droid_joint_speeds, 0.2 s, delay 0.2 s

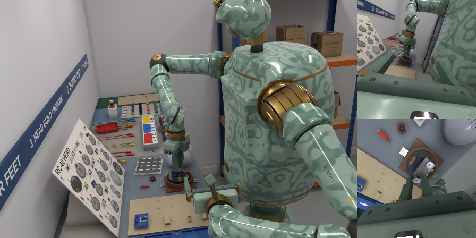R joints 99 35 -125 133 -133 77 -61, 301 -147 94, 1 -1 -100, -63 -77 0, 22. L joints -21 60 -10 129 158 -60 93, 243 144 208, 2 -100 -1, -100 -2 0, 110. Torso joints 375. Base. Camera 380 923 718, -8 -92 -37, -99 11 -7

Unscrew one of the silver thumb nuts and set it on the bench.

[-0.40, 0.16, 0.44, 0.00, -0.23, 0.42, 1.88, 0.80, 0.00, 0.00, 0.00, 0.00, 0.00, 0.00, 0.00, 0.00, 0.000, 0.000, 0.000, 0.00]
